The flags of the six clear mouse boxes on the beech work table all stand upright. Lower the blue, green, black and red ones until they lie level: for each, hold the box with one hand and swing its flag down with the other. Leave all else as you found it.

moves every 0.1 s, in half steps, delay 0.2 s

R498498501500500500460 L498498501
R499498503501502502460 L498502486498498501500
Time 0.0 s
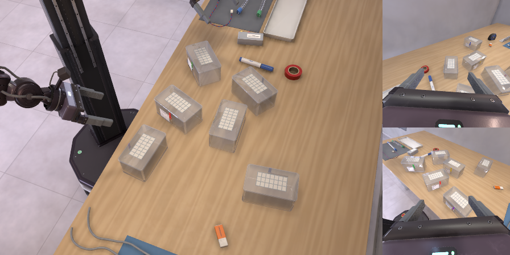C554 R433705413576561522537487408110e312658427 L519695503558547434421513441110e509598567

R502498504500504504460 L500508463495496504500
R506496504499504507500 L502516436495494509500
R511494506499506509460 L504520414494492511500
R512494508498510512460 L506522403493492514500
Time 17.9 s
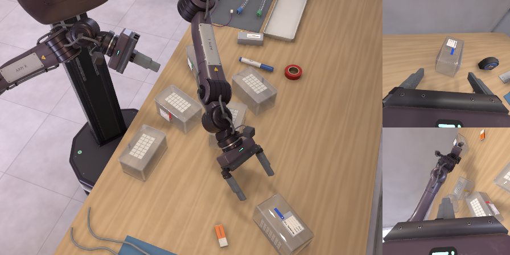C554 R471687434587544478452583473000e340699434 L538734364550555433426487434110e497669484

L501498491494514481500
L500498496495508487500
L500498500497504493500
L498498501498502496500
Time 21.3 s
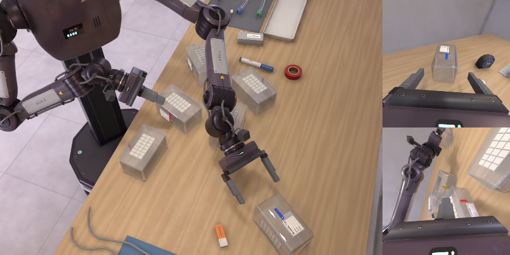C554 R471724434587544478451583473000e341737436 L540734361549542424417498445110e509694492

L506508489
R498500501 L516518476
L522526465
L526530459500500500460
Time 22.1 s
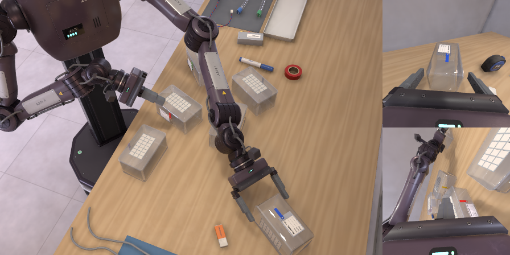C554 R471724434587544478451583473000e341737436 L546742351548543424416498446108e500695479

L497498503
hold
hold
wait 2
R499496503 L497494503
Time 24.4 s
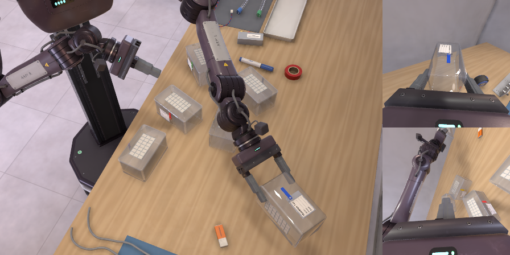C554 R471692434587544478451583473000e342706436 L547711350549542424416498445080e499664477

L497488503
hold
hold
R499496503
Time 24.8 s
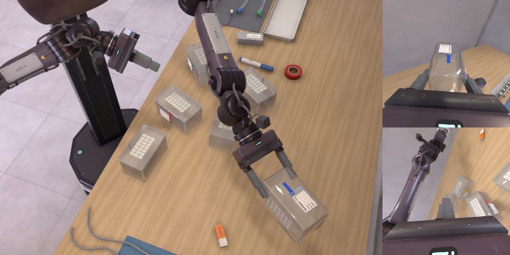C554 R471687434587544478451583473000e341699435 L547706350549542424416498445080e498658477

hold
hold
L497498508495496504500
L496502512489492511500
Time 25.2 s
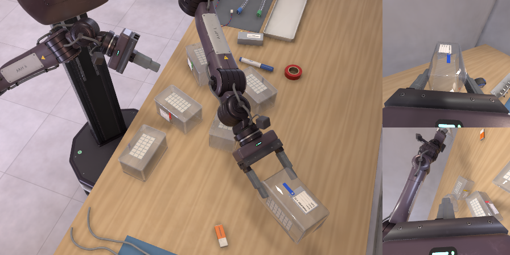C554 R471687434587544478451583473000e341700435 L547706350549542424416498445080e498658477

L497506519483488518500
L498508522481484523500
L498510522479482524500
L498510522478482524500
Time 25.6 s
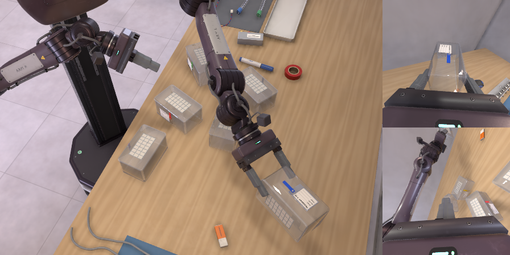C554 R471687434587544478451583473000e341700435 L547707351550541424419490442080e499660479

L498510522478482524500
L498510522478482524500
L496512521478482524500
L498512520480482525500
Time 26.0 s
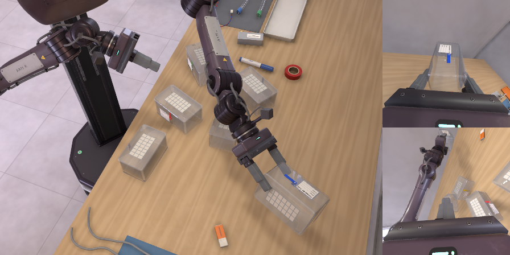C554 R471687434587544478451583473000e341700435 L547709356552539424432466435080e499666484

L498512520480482525500
L498512522478482524500
L498514520478482524500
L498514520479482524500
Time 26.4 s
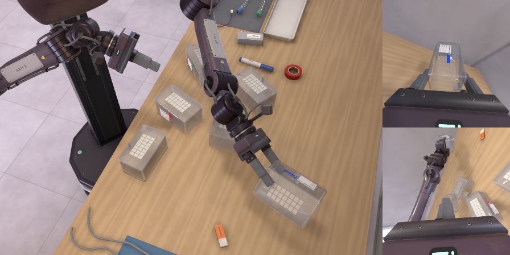C554 R471687434587544478451583473000e341700435 L547713360556538426453441434080e498671488

L497514519479482524500
L498514520479482524500
L498514520478482524500
L497516519478482524500
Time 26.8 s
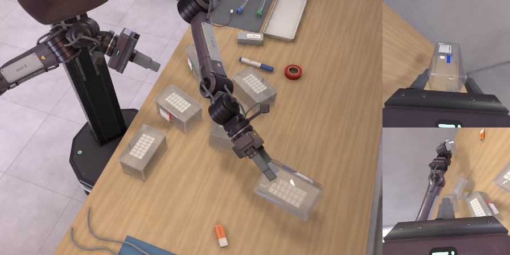C554 R471687434587544478451583473000e341700435 L548717364559537428475424440080e496677491

L496518517479482524500
L499518518479482524500
L499520518478482524500
L496520517478482526500
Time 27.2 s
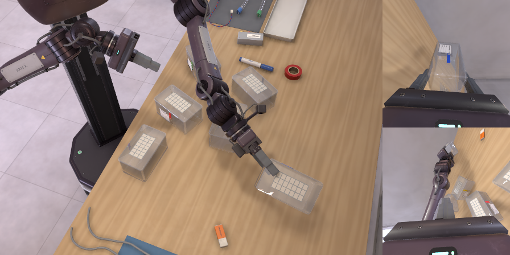C554 R471687434587544478451583473000e341700435 L548722368562538431499413451080e493681492

L497520514480482525500
L499522513479482524500
L496526512479482522500
L496526512482484520500
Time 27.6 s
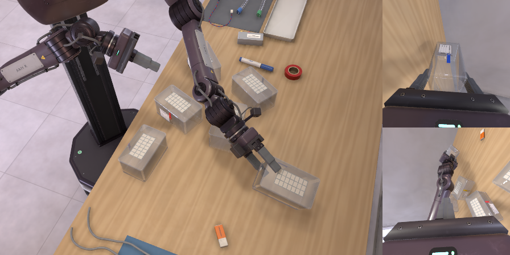C554 R471687434587544478451583473000e341700435 L548727371563539433523408467080e488685493

L497518508485488517500
L498514505489492511500
L497508503496496506500
L499500503498498501500
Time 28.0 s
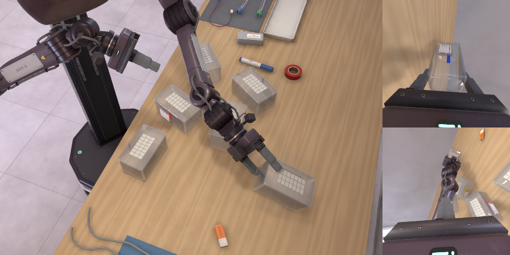C554 R471687434587544478451583473000e341700435 L548732373565541436540410484080e484687492

hold
hold
hold
hold
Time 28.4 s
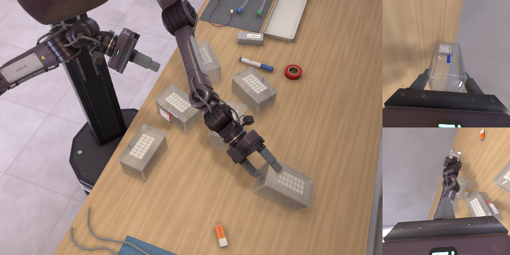C554 R471687434587544478451583473000e341700435 L548734373565541436543411486080e483688491

hold
L498494501
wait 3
L499498503498500501530
hold
L497496503500500500500
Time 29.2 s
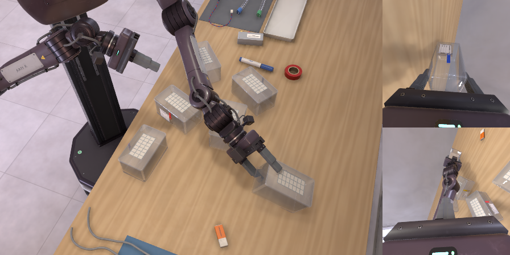C554 R471687434587544478451583473000e341700435 L548734373565541436543411486080e483687490

L496496502
hold
hold
hold
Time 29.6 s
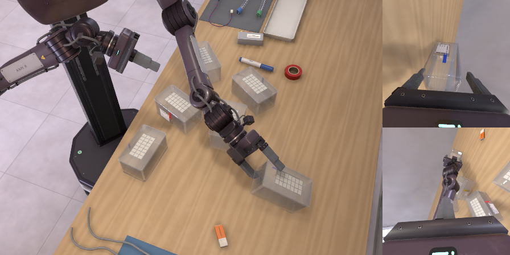C554 R471687434587544478451583473000e341700435 L548734373565541436543411487103e483687490

hold
L499504503502500506500
L501516502505500517500
L501524502507500523500
L499530503508500525500
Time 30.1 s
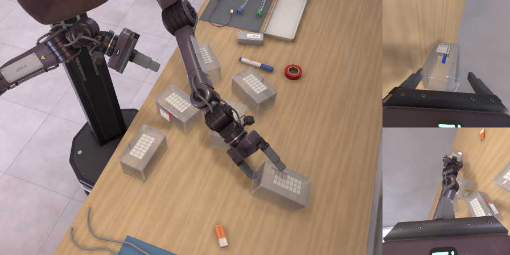C554 R471687434587544478451583473000e341700436 L548735373564543436545412486110e483687490

L493526503506500521500
L483514507503500514500
L476502510
L474498511
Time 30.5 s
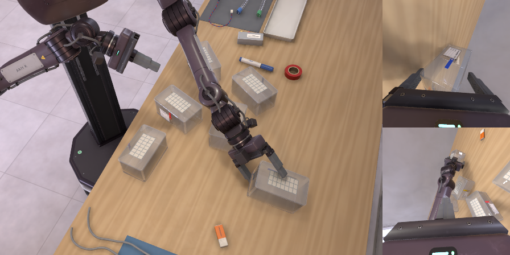C554 R471687434587544478451583473000e341700436 L547742373555557439560422481110e483685488

L472496511
L474496511
L477494512
L478488515
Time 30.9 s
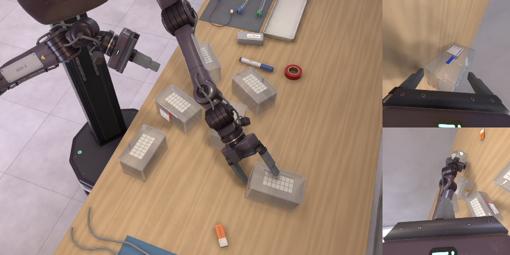C554 R471687434587544478451583473000e341700435 L542742375554558439561423481110e482688491

L483486518
L490492513
hold
L498498501
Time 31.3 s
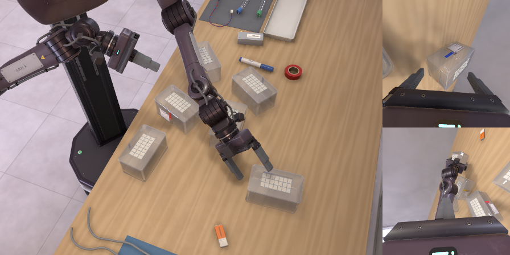C554 R471687434587544478451583473000e341700436 L538740378554558439561423481110e482691496

hold
hold
hold
R497502508501500502500 L489474511
R496506512502498506500 L481448523
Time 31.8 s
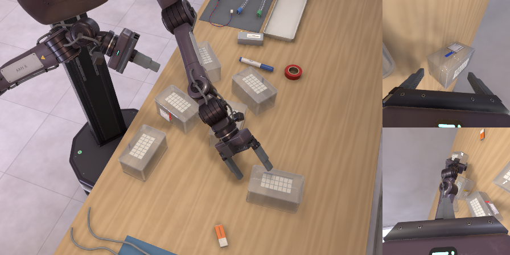C554 R471687434587544478451583473000e341700436 L538740378554558439561423481110e482692497

R496510521502498510500 L474426532
R495514526503498514500 L470418538502502499500
R495514526503498514500 L470424549509508494500
R495516526503498514500 L476440557515514489500
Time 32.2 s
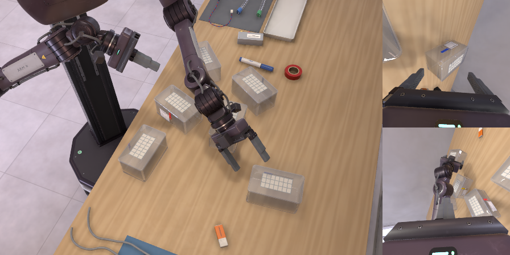C554 R470689436585548480448581474000e342700437 L535730382554558439561423481110e483694504

R495516526503496514500 L487466557520520485500
R494516528506496515500 L494490554523524482500
R495518530506496515500 L498500553525526481500
R495518530505496513500 L495500552524526484500
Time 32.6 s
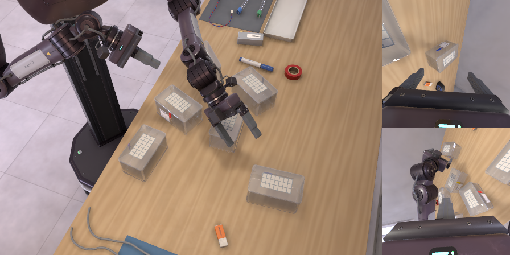C554 R470692442580557483440576474000e347704444 L530717393552560440553422468110e487695516

R493518531505496513500 L495500552522526485500e501500539
R492520533505496513500 L493502552524526484500
R493522535505494513500 L493502551524526484500
R494522537506494510500 L493502551522526485500
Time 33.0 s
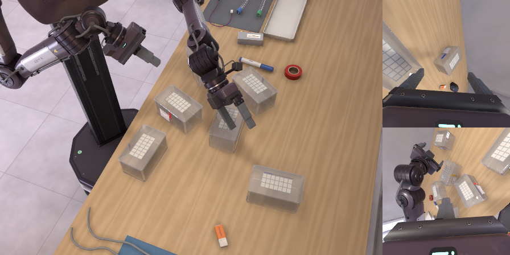C554 R469696448574566488433571476000e352706456 L529718405549564441534424445110e489694526

R492524540508494510500 L491502553523526486500
R492524540508492510500 L491502553523526486500
R492524538507492508500 L491502553520528485500
R492524538507494506500 L490502554521528487500
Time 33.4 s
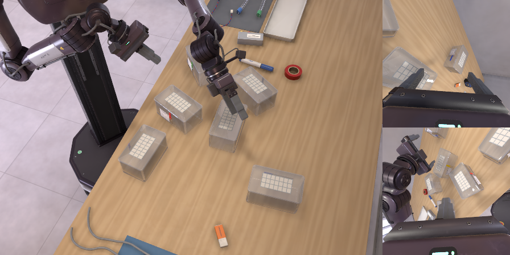C554 R468701456568573495428566476000e354707464 L528719416545569443512432428110e490693535

R494524539507494506500 L487502553521528487500
R494524537508494503500 L487502553521528487500
R494524539509492501500 L488502555521528489500
R494526539509492501500 L486502555521530489500e509482527
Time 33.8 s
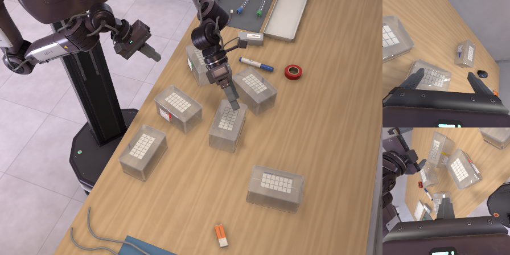C554 R467707465564576503426563476000e354706471 L526719428540573445489444418110e491689544

R496524538508494499500 L486504555521530489500
R494524539507494497500 L484504556521530489500
R495524536507494495500 L484502556520530490500
R495524536507494495500 L482502557520532492500
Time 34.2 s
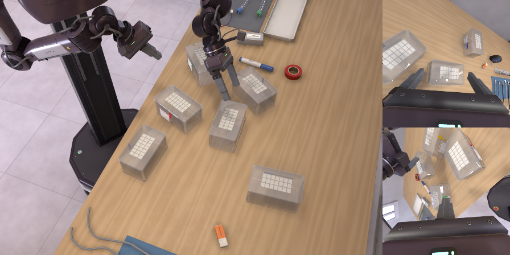C554 R467713473564576511427564476000e351706474 L524720440535578448465460415110e494685551

R495524535509494494500 L480504558520532492500
R495524536508494493500 L480506558520532492500
R495524536507494491500e474498485 L477506561519532494500e504464535
R495520530507496491500e477498490 L477504559519532494500e499468535
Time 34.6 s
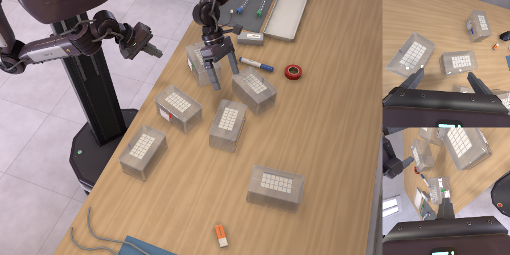C554 R466718481566573518431568477000e346706471 L520721453529583453443476421110e497676560

R497516525505496491500e483498494 L475504560519532494500
R498510516504498494500e490498496 L474504563520532496500
R497504510 L473506565519532499500e499454535
L470506564519532499500e499452535
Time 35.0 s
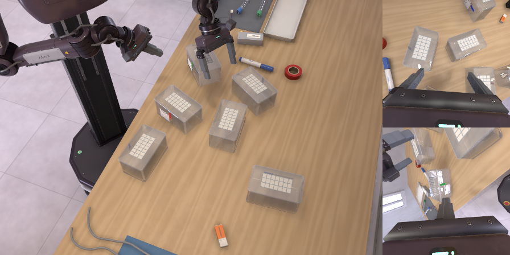C554 R466723488569568524436573477000e341706468 L516722466522589459424489436110e497668568

R496500502499498498500 L469506562520530501500e499456530
L470506558518528501500e493470525
R497500499500500500500 L475504545513522501500e490484519
L481502532509514501500e496484512
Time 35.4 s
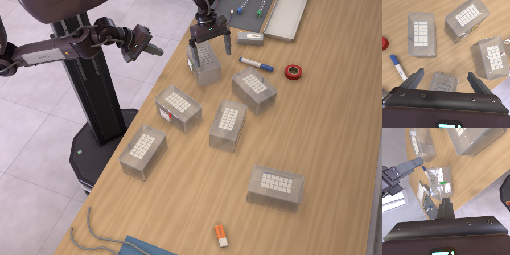C554 R466724489570567525437575478000e340706467 L510724480514594468411498455110e496659576

L488500518505508502500e502482506
L494500507e505484502
Le506490498
hold
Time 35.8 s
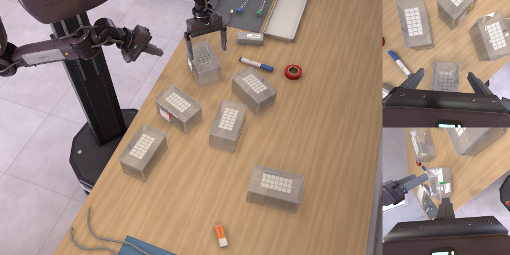C554 R466724489570567525437575478000e340706467 L506725488509596474406500466110e495655579

hold
R496498502
hold
L496498502
hold
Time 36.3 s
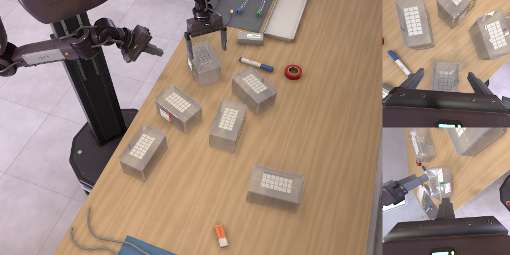C554 R466724489570567525437575478000e340706467 L506725488509596474406499467110e495654579

R496500500
hold
hold
hold
R516508507 L499516492
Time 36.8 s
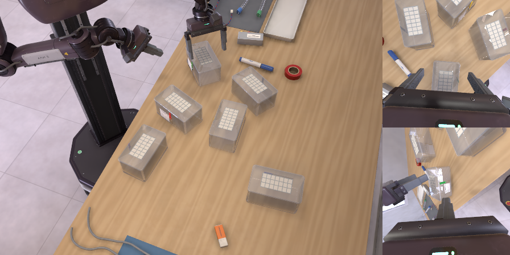C554 R466724489570567525437575478000e340706467 L506725488509596474406499466110e495654579

R535520512 L500536485
R552532516 L504552483
R560540519 L504560483
R558548522 L501550487
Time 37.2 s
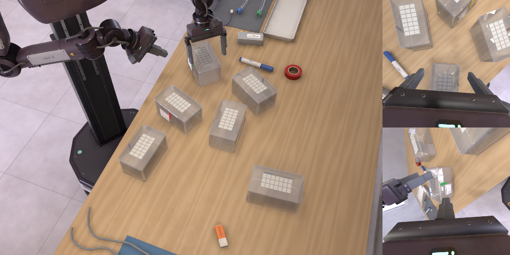C554 R471727490570567525437575478000e344706467 L506730486509596474406500466110e498653577

R549552519e547500505 L499534492499502498468
R534544514e535498507 L496516495e510494492
R520530511e524498505
R509516505
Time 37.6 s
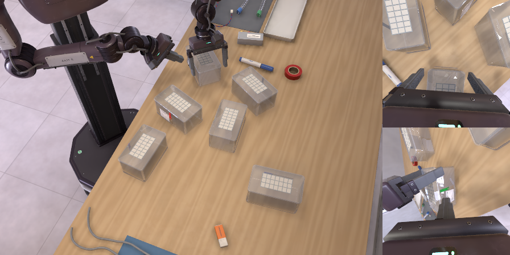C554 R484738494570567525437574478000e355707466 L507741483509596474406500467110e502652573

hold
L498498501
hold
hold
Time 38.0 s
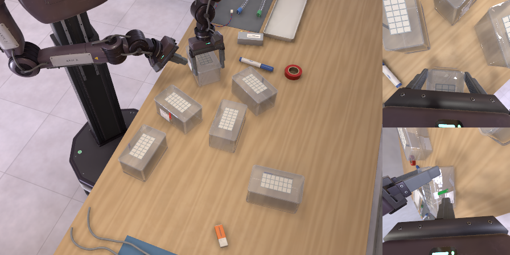C554 R486741495570567525437575478000e358706467 L507741483509596474406500467090e503651573

hold
hold
hold
L497500499
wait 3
R507500501500502500500
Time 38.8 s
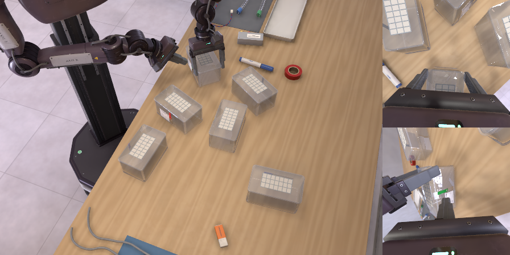C554 R486741495570567525437575478000e358706467 L507741483509596474406500467089e503651572

R517502504
R515500505
R508498499
R507498484
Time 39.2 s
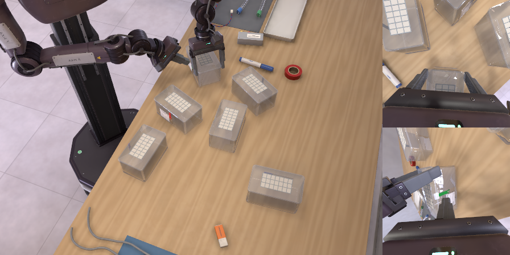C554 R489742496570567525437574478000e360706467 L507741483509596474406500467089e503651572

R508498473
R509502468
R509508470
R508512477
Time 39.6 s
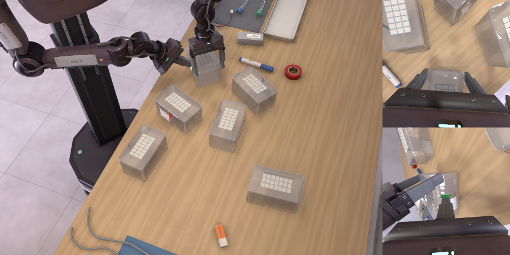C554 R491742492570567524437574478000e362706466 L507741483509596474406500467089e503651572

R504516483
R500518489
R500514496
R497508499
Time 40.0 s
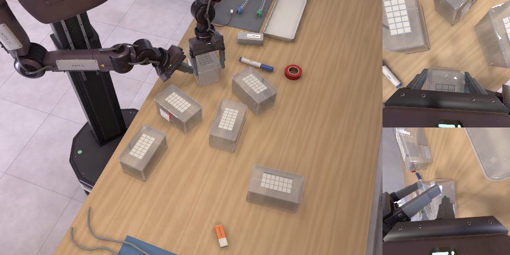C554 R492745487570567525437575478000e364706465 L507741483509596474406500467089e503651572

R496504500
R486500497
R474492495
R463478494
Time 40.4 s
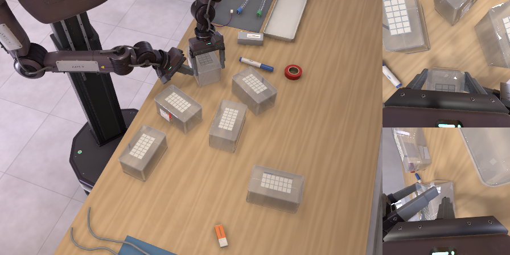C554 R492747487571566525437575478000e364706464 L507741483509596474406500467089e503651572

R458472491e463504504
R472480494
hold
R498500501
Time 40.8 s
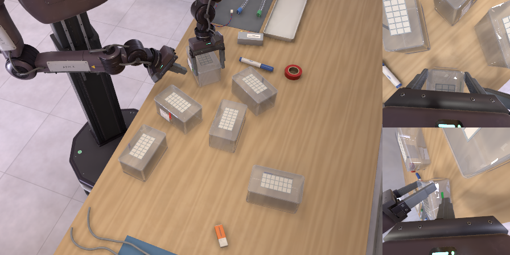C554 R485742485570567524437575478000e357707464 L507741483509596474406500467089e503651572

hold
hold
hold
L498500501500500500521
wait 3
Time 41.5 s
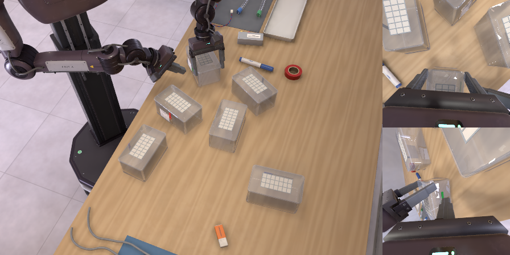C554 R485742485570567524437575478000e356707465 L507741483509596474406500467089e503651572

hold
hold
hold
hold
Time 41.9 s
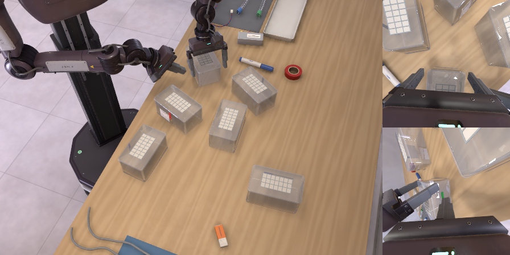C554 R485742485570567524437574478000e356707465 L507741483509596474406500467110e503651572

R494492500 L501478491
R491486499 L507458480
R490482496 L516448470500498500500
R490480496 L522446465500496500500
R490478496 L536452466501494497500e522498465
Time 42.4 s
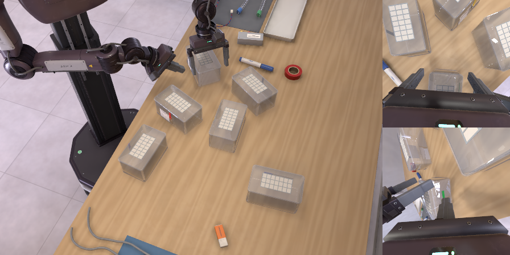C554 R484740485570567525437575478000e356707465 L508735480509596474406500467110e505649570

R488478498 L549468467500492496500e508538471
R489480500 L554478467500490494500e502554469
R488478498 L564486465500488494500e508540462
R488478496 L576490458498486496500e514528455
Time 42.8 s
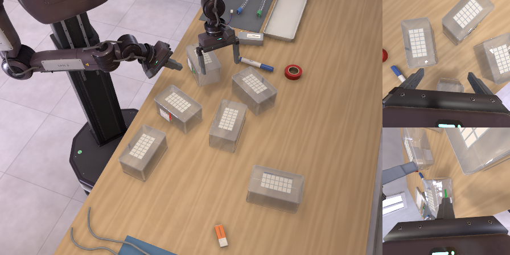C554 R482736484570567525437575478000e354707465 L518727472512596475407502462110e510649563

R490482497 L581496456497486497500e515520453
R493486499 L581498454495486498500e510524457
R494492500 L578502458493486499500
L571504462494486500500
